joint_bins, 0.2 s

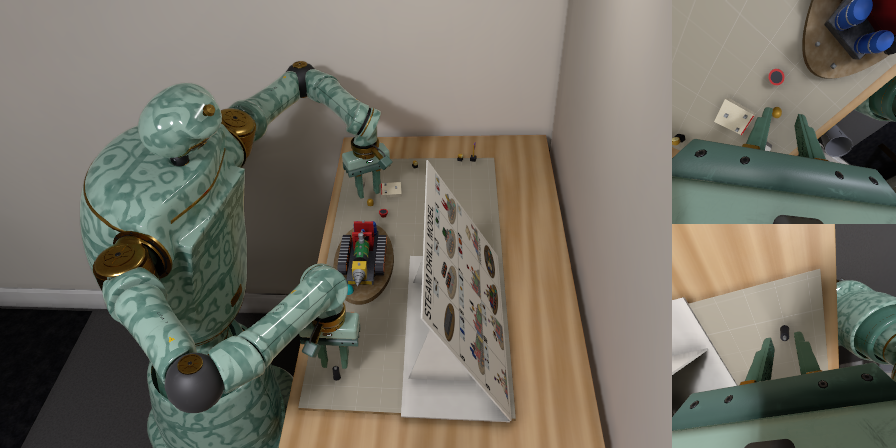R joints 104 44 -95 115 -123 104 -63, 467 -180 66, 0 -1 -100, -98 -18 0, 29. L joints 82 83 -70 128 124 -111 -152, 388 364 70, -1 -1 -100, -79 -61 1, 33. Torso joints 232. Base. Camera 835 -980 1152, -29 71 -64, 95 30 -10

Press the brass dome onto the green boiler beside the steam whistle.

128 128 128 128 128 128 128 70 120 135 125 126 115 141 120 76 128 128 128 128
